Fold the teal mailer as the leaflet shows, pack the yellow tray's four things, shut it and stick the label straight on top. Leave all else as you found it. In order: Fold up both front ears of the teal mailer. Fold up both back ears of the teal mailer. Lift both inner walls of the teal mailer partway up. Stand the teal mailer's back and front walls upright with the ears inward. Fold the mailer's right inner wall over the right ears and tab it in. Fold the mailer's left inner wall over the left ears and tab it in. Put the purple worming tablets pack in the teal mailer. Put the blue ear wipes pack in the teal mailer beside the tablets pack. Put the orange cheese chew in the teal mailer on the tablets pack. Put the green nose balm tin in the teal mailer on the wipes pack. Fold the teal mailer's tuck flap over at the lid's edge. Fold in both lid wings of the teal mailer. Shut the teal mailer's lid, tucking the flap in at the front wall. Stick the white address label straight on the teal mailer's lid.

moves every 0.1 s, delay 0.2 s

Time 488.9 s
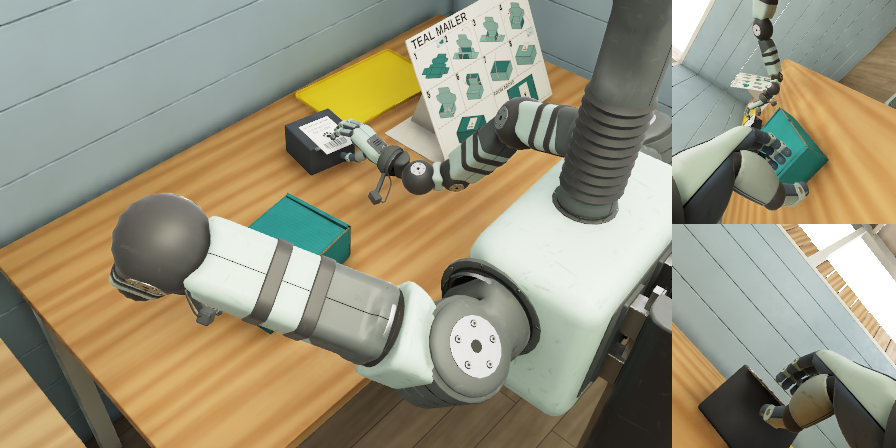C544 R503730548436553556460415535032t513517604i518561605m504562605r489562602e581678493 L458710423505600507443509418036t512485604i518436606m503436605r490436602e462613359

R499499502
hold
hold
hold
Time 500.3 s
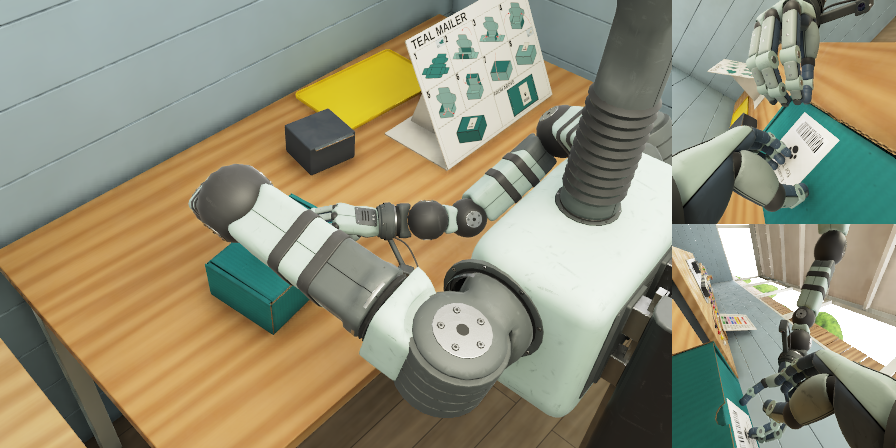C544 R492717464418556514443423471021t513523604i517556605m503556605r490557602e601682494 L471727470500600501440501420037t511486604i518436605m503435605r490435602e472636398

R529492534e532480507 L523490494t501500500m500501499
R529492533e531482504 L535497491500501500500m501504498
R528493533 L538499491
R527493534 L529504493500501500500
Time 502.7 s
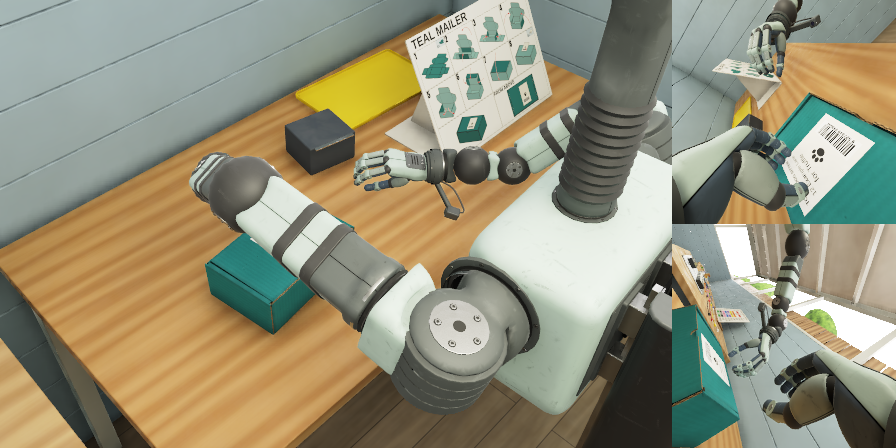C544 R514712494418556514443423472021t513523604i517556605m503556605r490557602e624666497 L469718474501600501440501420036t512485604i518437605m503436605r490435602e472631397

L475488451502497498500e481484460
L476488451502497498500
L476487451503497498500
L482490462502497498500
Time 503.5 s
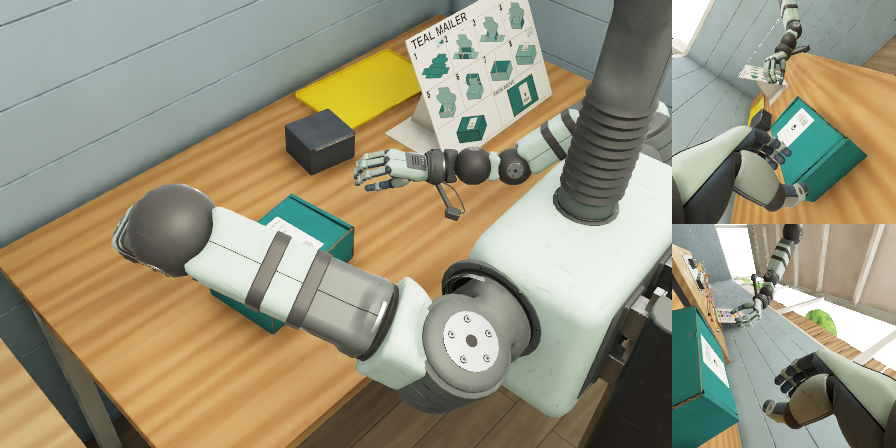C544 R514711493418556514443423471021t513523604i517556605m503556605r490557602e624666497 L453709441505600508446510416036t512485604i518437605m503436605r490435602e462620370

hold
hold
R502498497 L500499498
L499500498
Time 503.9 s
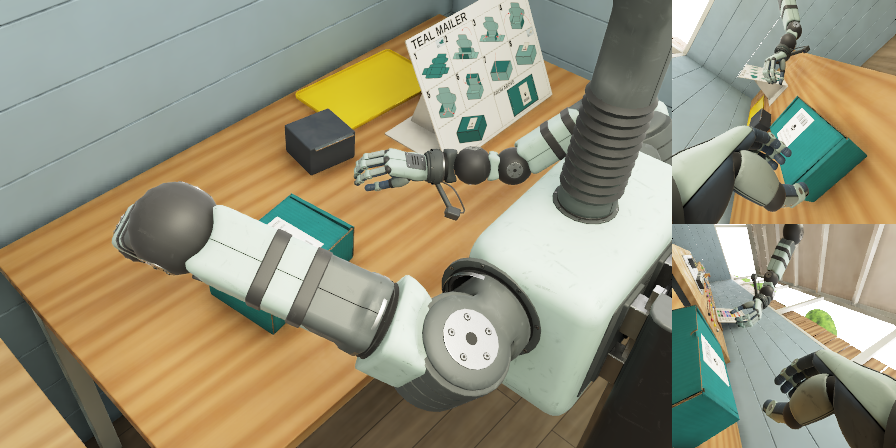C544 R514712494418556514443423471021t513523604i517556605m503556605r490557602e624666497 L453709442505600507446509416036t512485604i518437605m503436605r490435602e462620370

hold
hold
R500499499 L501499499
hold
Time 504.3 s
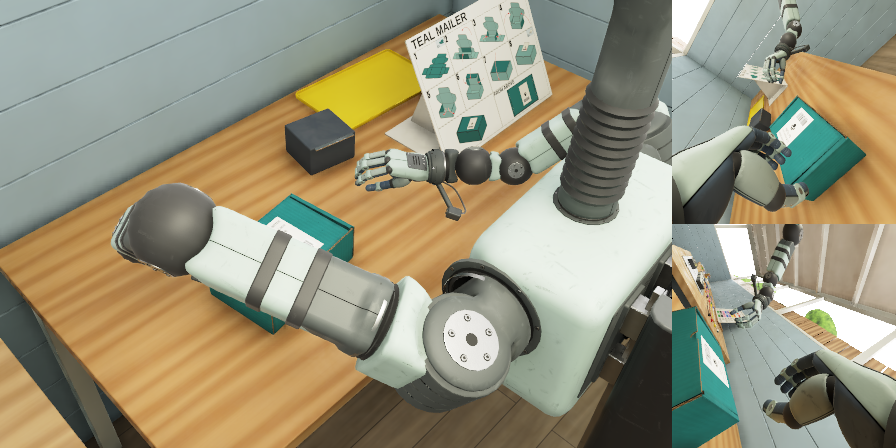C544 R515711493418556514443423471021t513523604i517556605m503556605r490557602e624666497 L453709441505600507446509416036t512485604i518437605m503436605r490435602e462620370

hold
hold
hold
hold
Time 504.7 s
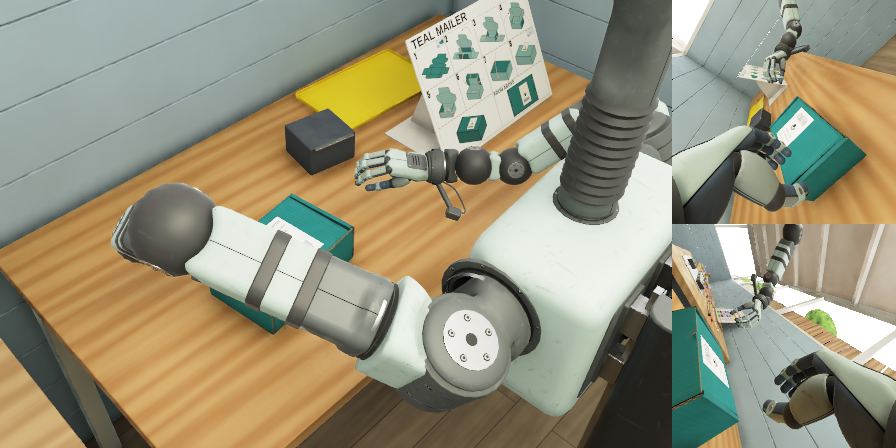C544 R514711493418556514443423471021t513523604i517556605m503556605r490557602e624666497 L453709441505600507446509416036t512485604i518437605m503436605r490435602e462620370

hold
hold
hold
hold
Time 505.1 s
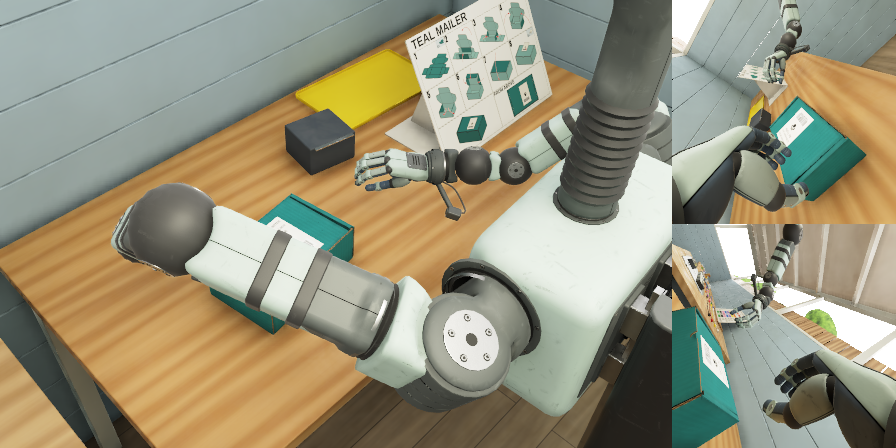C544 R514711493418556514443423471021t513523604i517556605m503556605r490557602e624666497 L453709442505600507446509416036t512485604i518437605m503436605r490435602e462620370

done
